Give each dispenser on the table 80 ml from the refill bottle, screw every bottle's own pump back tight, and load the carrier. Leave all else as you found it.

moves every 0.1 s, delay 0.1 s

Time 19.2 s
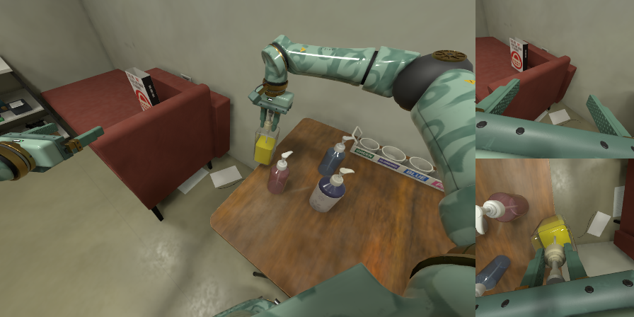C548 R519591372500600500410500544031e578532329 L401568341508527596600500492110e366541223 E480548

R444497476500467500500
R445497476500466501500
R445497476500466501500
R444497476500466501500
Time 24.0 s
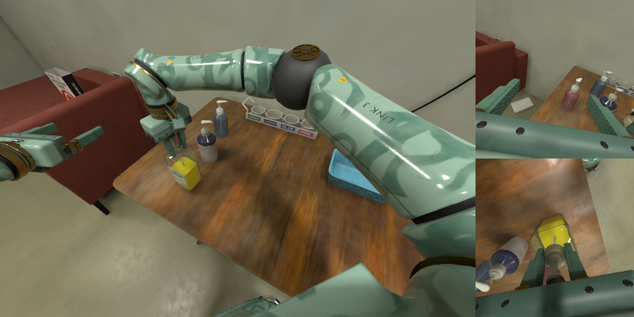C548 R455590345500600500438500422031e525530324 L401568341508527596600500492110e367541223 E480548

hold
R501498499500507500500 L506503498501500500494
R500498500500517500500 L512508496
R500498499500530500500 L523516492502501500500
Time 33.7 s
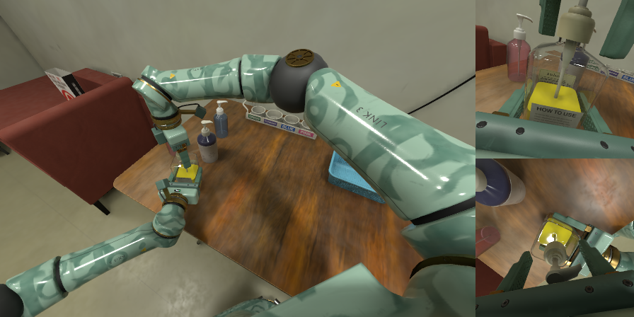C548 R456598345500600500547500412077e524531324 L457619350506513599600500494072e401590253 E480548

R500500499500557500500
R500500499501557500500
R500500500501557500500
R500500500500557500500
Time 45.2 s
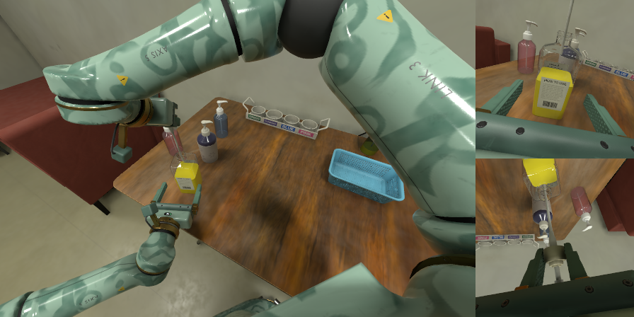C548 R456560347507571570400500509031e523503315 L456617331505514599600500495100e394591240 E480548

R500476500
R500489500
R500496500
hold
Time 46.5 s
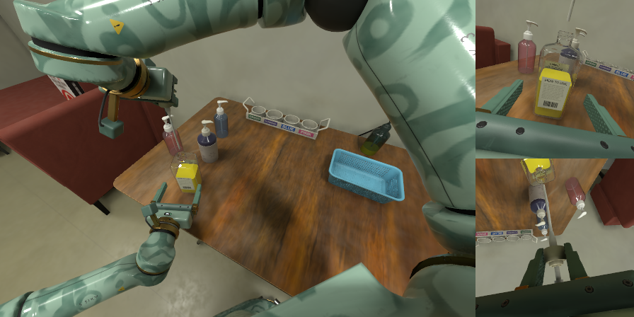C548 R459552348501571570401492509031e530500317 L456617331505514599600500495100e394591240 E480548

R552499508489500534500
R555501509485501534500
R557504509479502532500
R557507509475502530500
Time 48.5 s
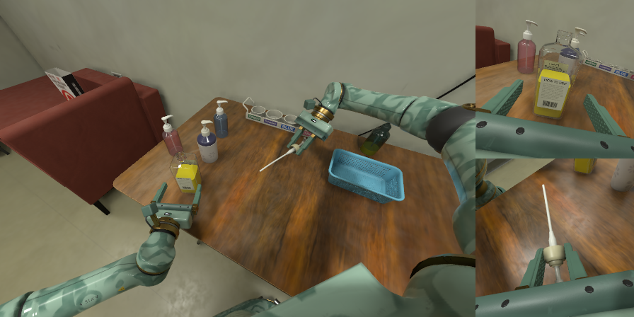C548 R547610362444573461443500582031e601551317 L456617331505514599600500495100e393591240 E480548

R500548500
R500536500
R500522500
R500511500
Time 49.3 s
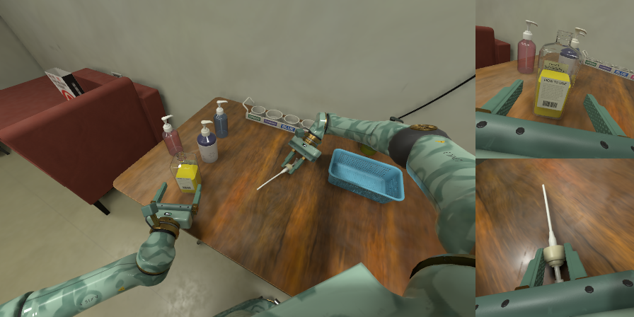C548 R547634362445574462443499582031e593562319 L456617331505514599600500495100e393591240 E480548

hold
hold
R500501500
R500503499
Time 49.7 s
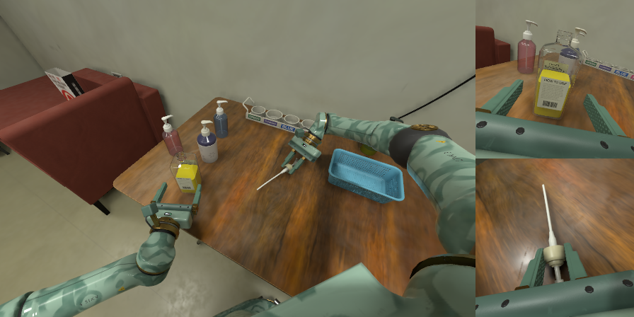C548 R547634362445574462443500582031e593562319 L456617331505514599600500495100e393591240 E480548

R500504499
R500504499
R500503500
R500499500
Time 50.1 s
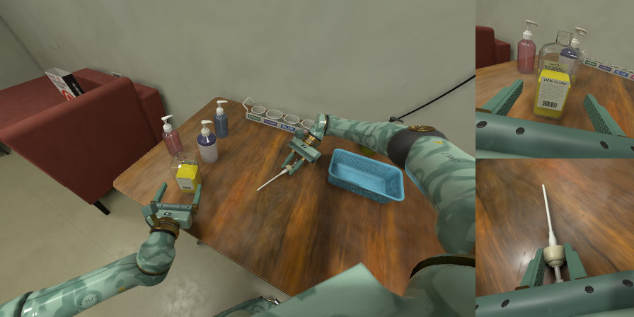C548 R547635362444574462443499582031e592563319 L456617331505514599600500495100e393591240 E480548

hold
hold
hold
hold
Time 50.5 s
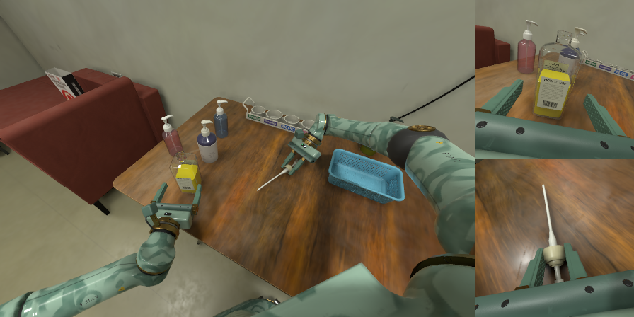C548 R547635362445574462443500582031e593563319 L456617331505514599600500495100e393591240 E480548

hold
hold
hold
hold
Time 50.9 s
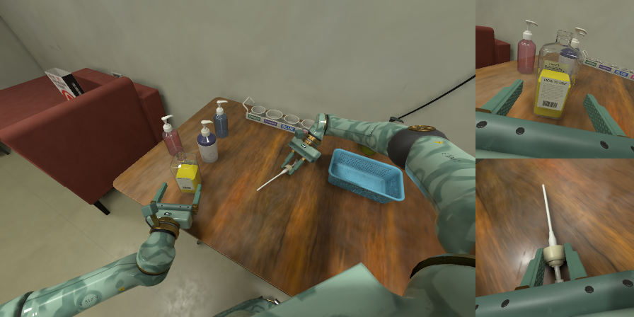C548 R547635362445574462443500582031e593563319 L456617331505514599600500495100e393591240 E480548

hold
hold
hold
hold
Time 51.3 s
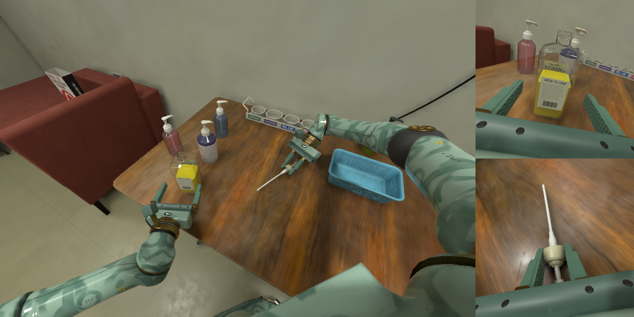C548 R547635362445574462443500582031e593563319 L456617331505514599600500495100e393591240 E480548

R500499500500500500510
R500499500500500500504
hold
hold
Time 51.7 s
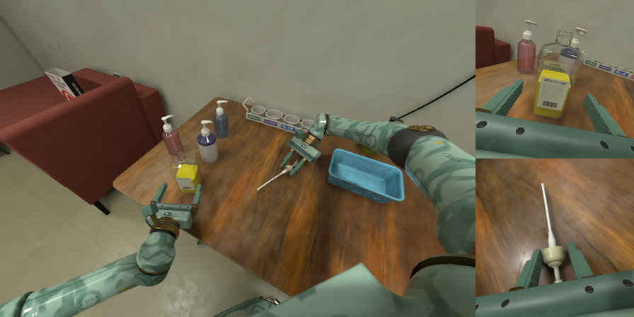C548 R547635362445574462443500582035e593563319 L456617331505514599600500495100e393591240 E480548

hold
hold
R500500499500500500504
hold
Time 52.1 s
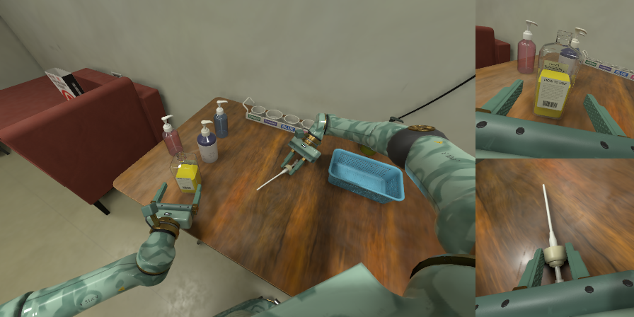C548 R547635362445574462443500582037e593563319 L456617331505514599600500495100e393591240 E480548

hold
R500499500
hold
hold
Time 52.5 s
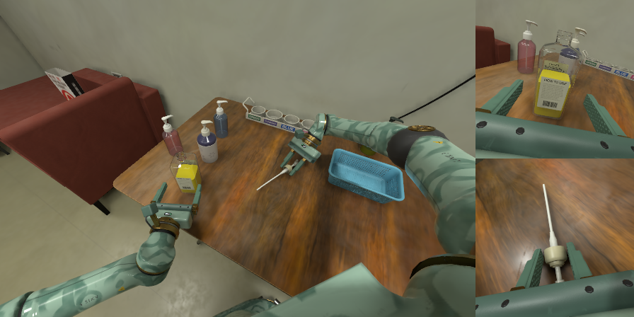C548 R547635362445574462443500582039e593563319 L456617331505514599600500495100e393591240 E480548

R500499499500500500513
hold
hold
R500500500
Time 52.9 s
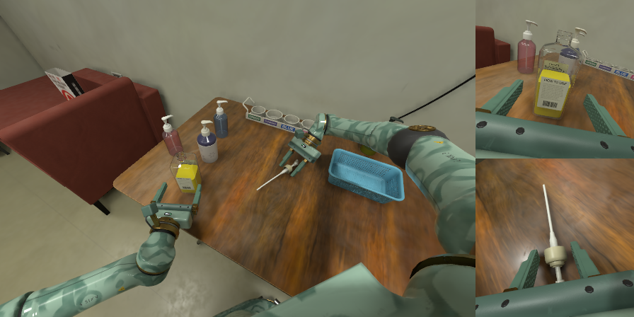C548 R547635362445574462443500582052e593563319 L456617331505514599600500495100e393591240 E480548

hold
hold
hold
hold
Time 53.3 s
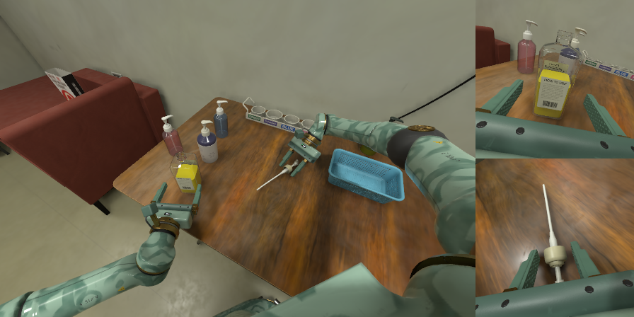C548 R547635362445574462443500582052e593563319 L456617331505514599600500495100e393591240 E480548

R500492500500500500520
R500482500
R501468500
R503459500500499499500
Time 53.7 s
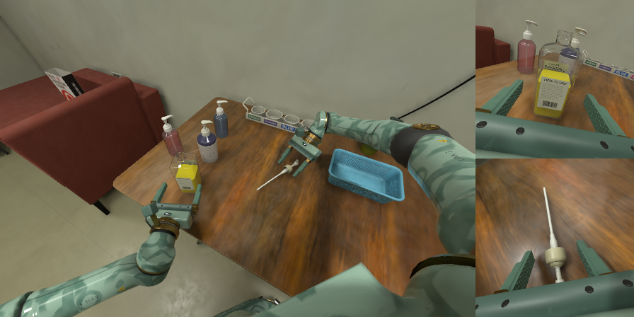C548 R547632362445574462443500582072e594561319 L456617331505514599600500495100e394591240 E480548

R511456502502498497500
R520459504505498494500
R534466508509497491500
R546474510511495488500
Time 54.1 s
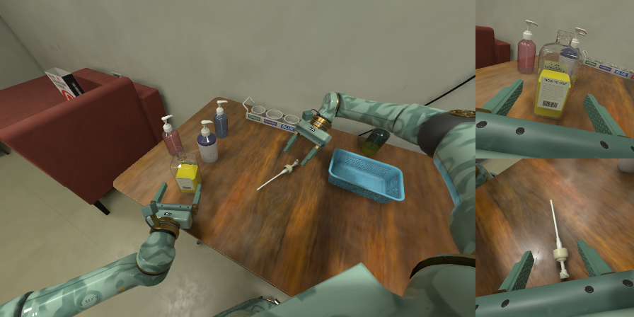C548 R553613364450579465441499581072e604549316 L456617331505514599600500495100e394591240 E480548

R552478511513494486500
R554479512514494485500
R555479513514494484500
R556479514514494484500
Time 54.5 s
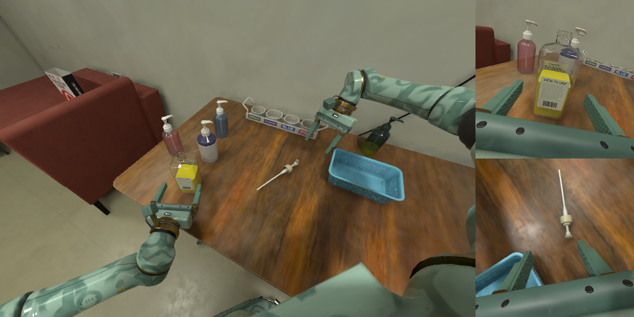C548 R575603369470593479435496576072e612541310 L456617331505514599600500495100e393591240 E480548

R555479514513494484500
R555479513514494485500
R556478514514494485500
R556478514514495484500
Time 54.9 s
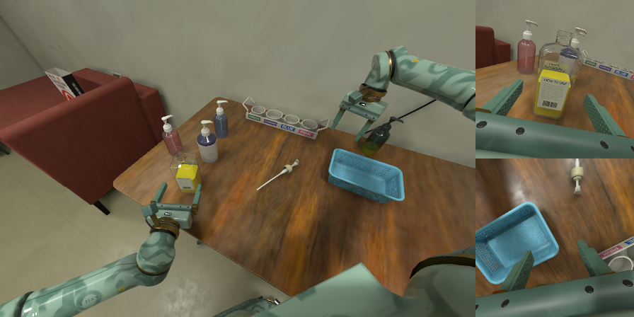C548 R595596374489599494429497570072e616538306 L456617331505514599600500495100e394591240 E480548

R555479514515495484500
R556481514515494484500
R557485514515494485500
R557490515516494486500
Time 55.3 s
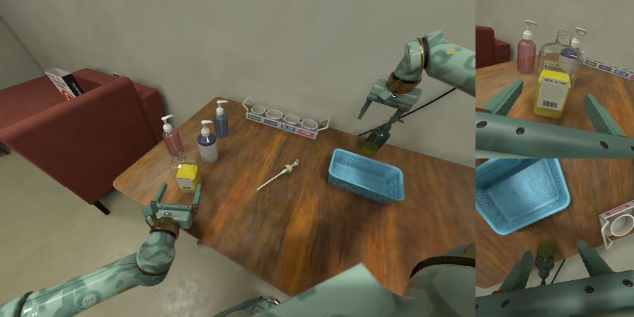C548 R621586380513598518423499563072e622537297 L456617331505514599600500495100e393591240 E480548

R555495514516494487500
R550497512515495489500
R538498509511496492500
R526499506508497494500
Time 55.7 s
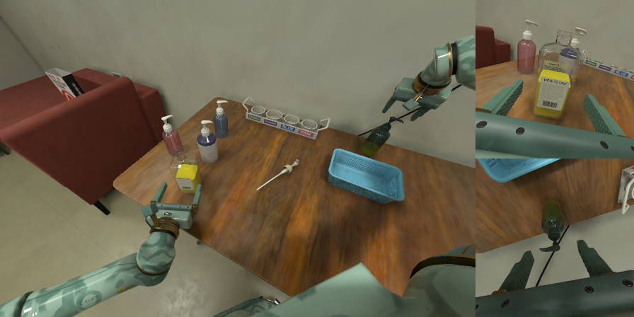C548 R643584386527588539418499558072e626538291 L456617331505514599600500495100e393591240 E480548

R512499504
hold
hold
hold
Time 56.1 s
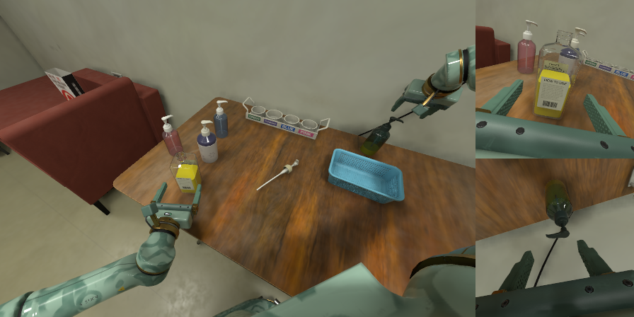C548 R648584387529585543417500556072e627538290 L456617331505514599600500495100e393591240 E480548

R496502497501500499484
R491504495502499498500
R485509494503498498500
R482514495504498498500
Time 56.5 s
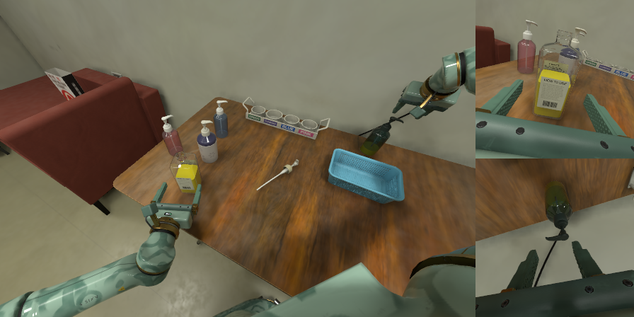C548 R646585386530584545417500556056e627538289 L456617331505514599600500495100e393591240 E480548

R486520499504498498500
R493524504503498499500
R502528511
R508529516
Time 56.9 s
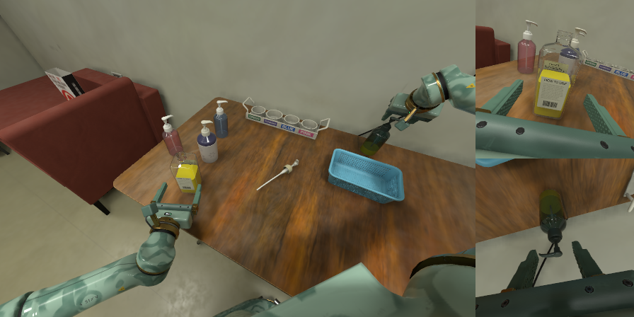C548 R641594387531581550415500553056e628540288 L456617331505514599600500495100e393591240 E480548

R509525515
R508520512
R506512508
R503506505
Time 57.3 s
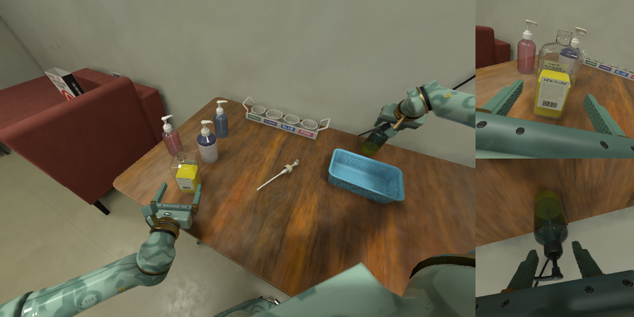C548 R644604392531581550415500553056e624541294 L456617331505514599600500495100e393591240 E480548

R501502502e498497503
R500500500
hold
R500500499500500499500
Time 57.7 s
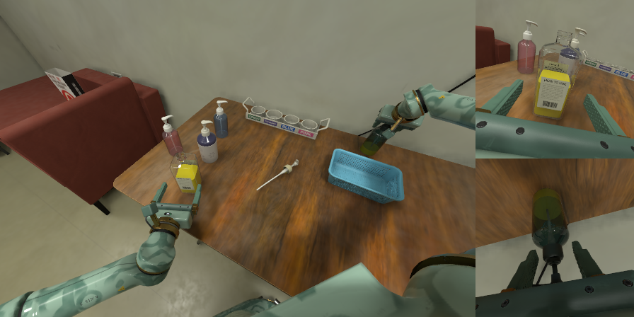C548 R645606394531581550415500553056e623541296 L456617331505514599600500495100e393591240 E480548

R500499500500500499468
hold
hold
hold
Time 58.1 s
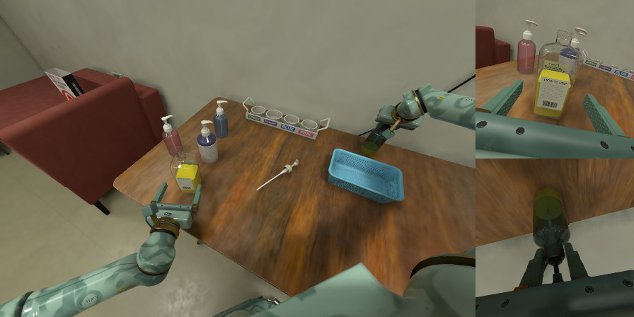C548 R645606393532581550415501553030e623541296 L456617331505514599600500495100e393591240 E480548

hold
hold
R498492499 L506500499500500500504
R495484497500499501500 L514500499
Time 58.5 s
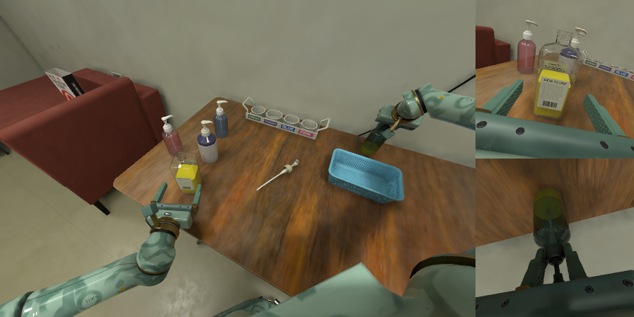C548 R645606393532581550415500553030e623541296 L456617331505514599600500495100e393591240 E480548

R484475494500496501500 L525501498500501500500
R473470491500494501500 L536502497
R461468488500492500500 L544503496500501500500
R453469485500491500500 L548503497500502500500
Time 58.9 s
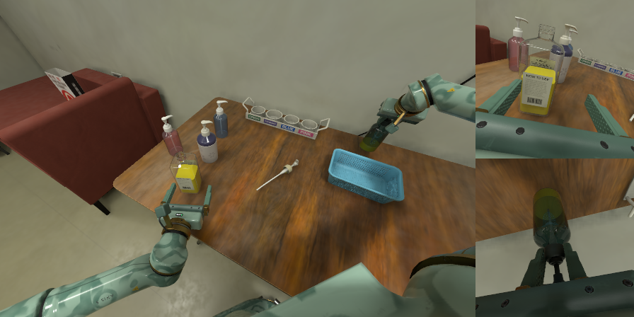C548 R637595391528581552412500548030e627539289 L468618330506514599600500494104e404598244 E480548

R449472483500490500500 L547503497e535514512
R448476483500489501500 L542502497500501499500e532511511
R445483483500489501500 L532502497500501499500
R443490482500490500500 L521501498
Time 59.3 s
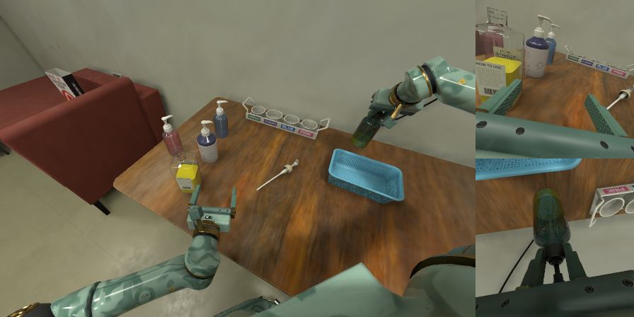C548 R616584384520581556406500535030e629539285 L487619329508514599600500492104e417603248 E480548

R441495481500490500500 L510500499
R441499480499489501500 L503500499
R441500480499489501500
R440501480500489501500
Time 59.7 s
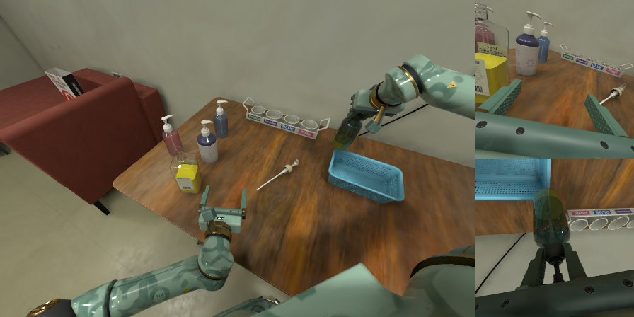C548 R592583376512581558402500520030e628538286 L491619329509514599600500491104e419603248 E480548

R440502481500489500500
R441503481500490500500
R441504480499490500500e486496526
R441504480499489501500e482494528
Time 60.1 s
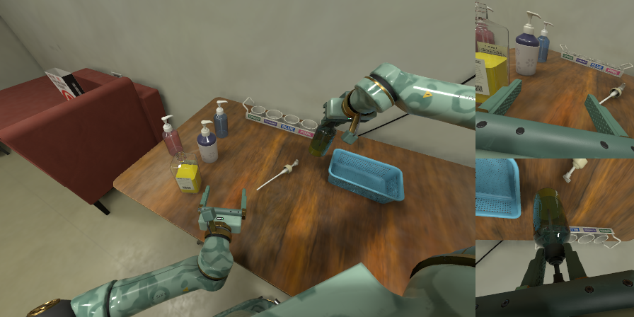C548 R567584368504580559400500506030e624538295 L491619329509514599600500491104e419603248 E480548

R442503481500489501500
R442505480500490500500
R442505480500490500500
R442504480500489500500
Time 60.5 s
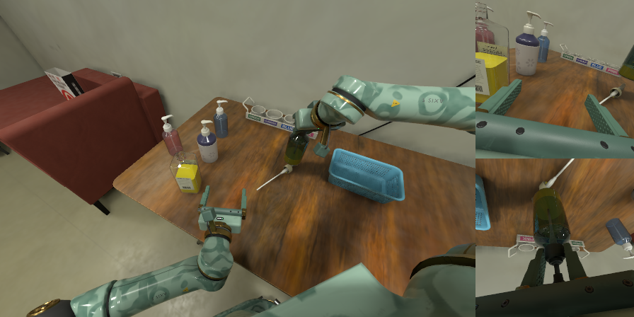C548 R546585361496581559400500493030e617536305 L491619329509514599600500491104e419603248 E480548

R442504480500489500500
R442504481500489501500e458497531
R442504481500490501500
R443504481500490500500
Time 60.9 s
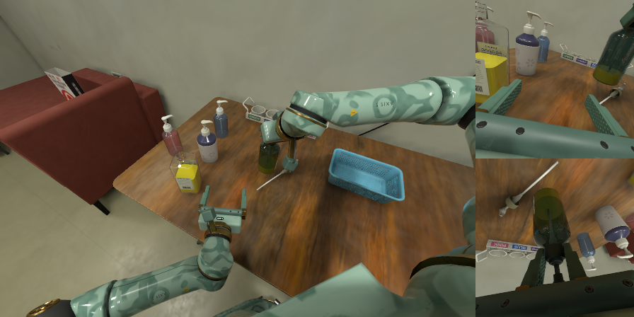C548 R518588352486581558403500476030e596535322 L491619329509514599600500491104e419603248 E480548

R445508481500490500500
R449512483500489500500
R459521486500490501500
R471530489500492501500e475516506
